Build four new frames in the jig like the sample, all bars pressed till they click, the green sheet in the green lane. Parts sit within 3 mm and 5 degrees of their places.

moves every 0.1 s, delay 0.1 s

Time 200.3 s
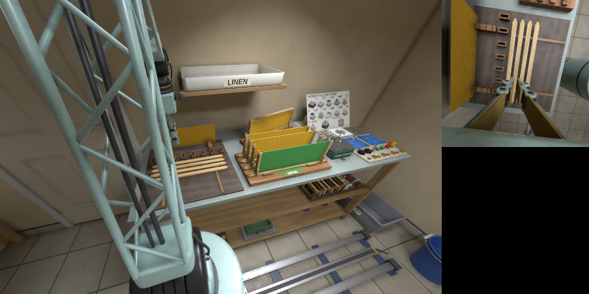C537 R443606406503600500525499403008e467447315 E394537

R475504552
R479503554
R483503556
R485502556
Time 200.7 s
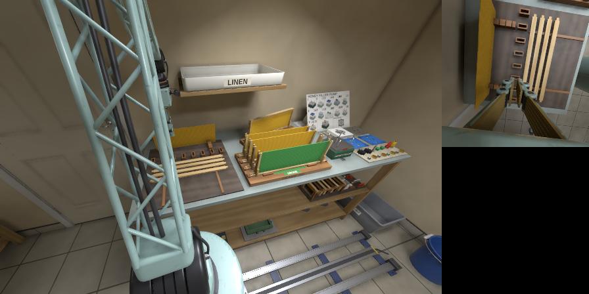C537 R433607427502600499525499403008e460454333 E394537

R487503553
R489503547
R492504540
R494504531
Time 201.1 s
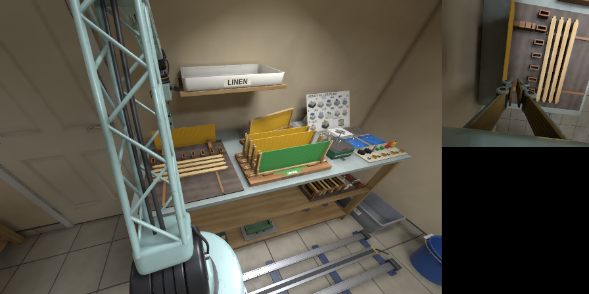C537 R428607445501600498525498403008e455461349 E394537

R496505521
R498506513
R500504507
R500501503
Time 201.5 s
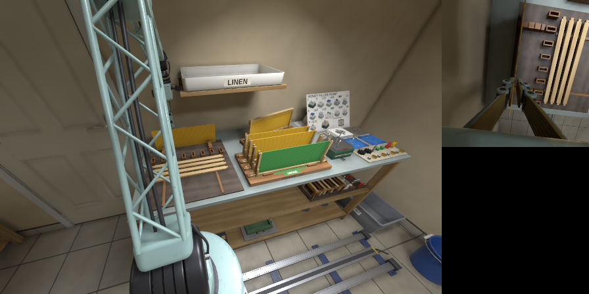C537 R426610455501600499525499403008e454466357 E394537

hold
hold
hold
hold
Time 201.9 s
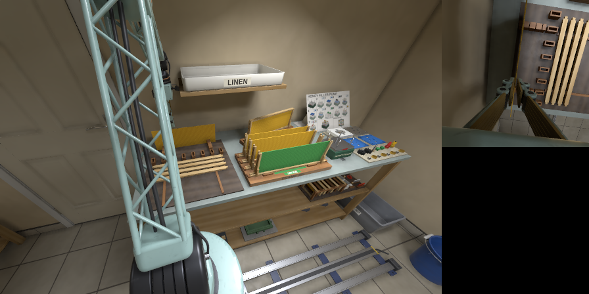C537 R426610455500600500525500403008e454466357 E394537

R500508500
R499516500
R499521500
R500520500500500501500
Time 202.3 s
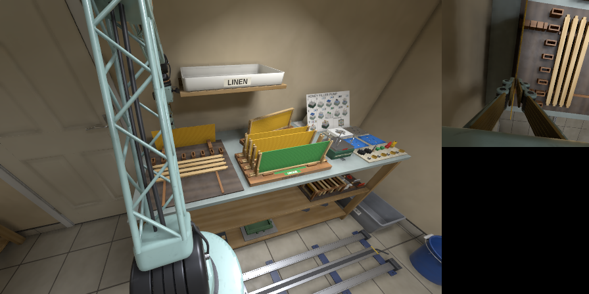C537 R426614455500600500525500403008e453467358 E394537

R501516500
R500510500
R499504499500500500500
hold
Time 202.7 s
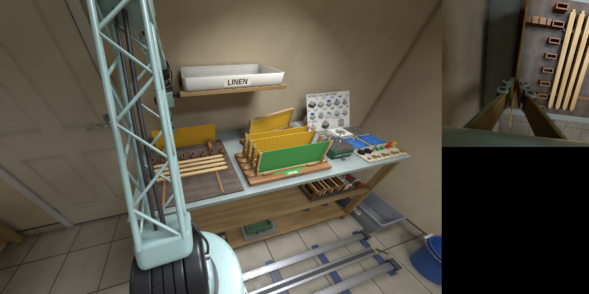C537 R426620455499600500525500403008e453468361 E394537

hold
R500500500500500500492
hold
hold
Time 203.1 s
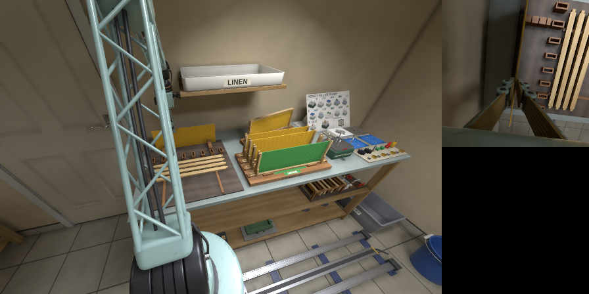C537 R426620455500600500525500403006e453469361 E394537

hold
R500498500
R500490500
R500483500
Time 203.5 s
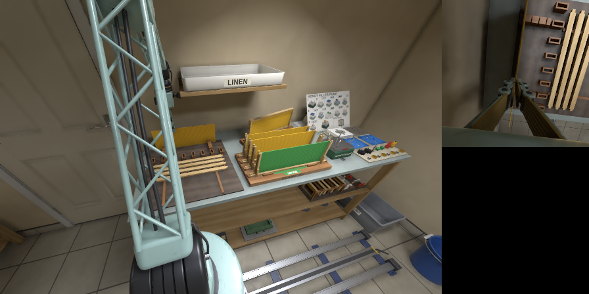C537 R426620455500600500525500403001e453469361 E394537

R501486500
R500494501
R500500501
hold
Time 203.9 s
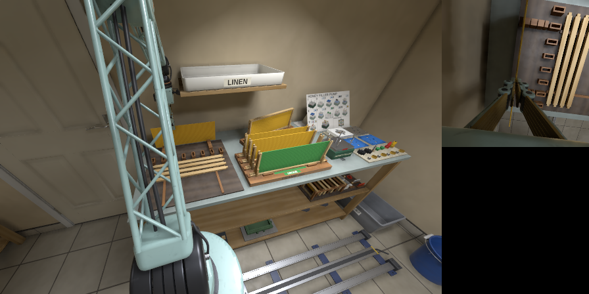C537 R426615455499600500525500403001e453467359 E394537

R500499500
R500490500
R500480498
R501471491
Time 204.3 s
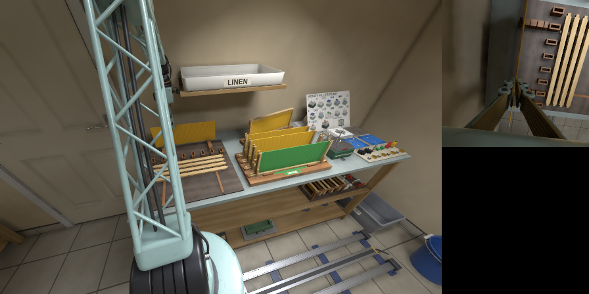C537 R426613455500600500525500403001e454467359 E394537

R502468481
R505464470
R507463462
R509463458
